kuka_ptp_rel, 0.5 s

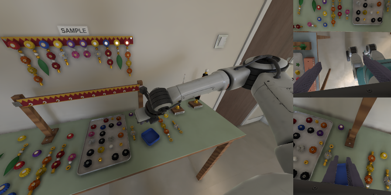R joints 109 48 -114 125 -116 69 -97, 492 -187 113, 50 0 -86, 0 -100 1, 24. L joints 1 129 44 116 -35 103 -132, 260 267 378, 0 0 -100, 0 -100 0, 128. Torso joints 303. Head -26 33. Camera 150 -38 512, 75 -36 -55, -43 -90 0

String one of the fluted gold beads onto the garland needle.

R: PTP_REL {A1 -7.06, A2 -18.54, A3 1.48, A4 -6.22, A5 -4.57, A6 -0.29, A7 7.93}
L: PTP_REL {A1 0.03, A2 0.13, A3 0.09, A4 -0.44, A5 0.13, A6 0.32, A7 -0.16}
SET_torso({t1 -2.4})
